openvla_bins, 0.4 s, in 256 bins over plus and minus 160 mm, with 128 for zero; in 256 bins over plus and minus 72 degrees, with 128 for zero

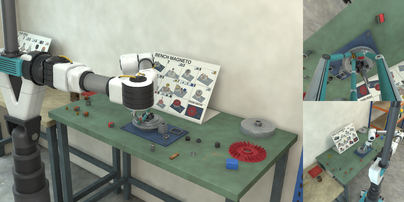R -53 86 1693, 14 83 53, 21 -55 81, 17, tips 0 -15 200, 13 7 200, -13 8 200. Base. Camera 791, 1 -92 -38

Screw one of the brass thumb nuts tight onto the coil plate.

129 128 128 129 132 131 20 128 130 128 126 126 128 129 127 128 128 128 128
